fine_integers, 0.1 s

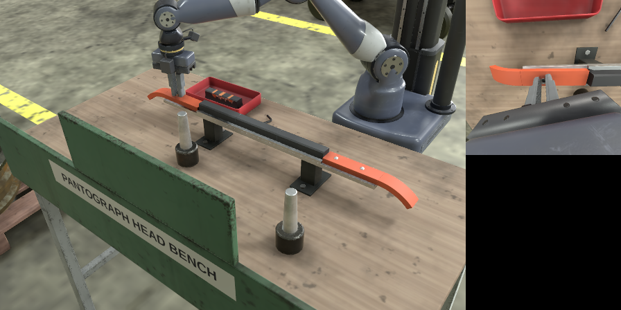R 508 -405 114, -1 0 -100, -28 96 0, 12. Base. Camera 1292 498 744, -60 -54 -59, -64 76 -5
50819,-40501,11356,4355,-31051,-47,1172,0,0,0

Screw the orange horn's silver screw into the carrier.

50812,-40498,11392,-3405,-31168,-76,49,0,24,3
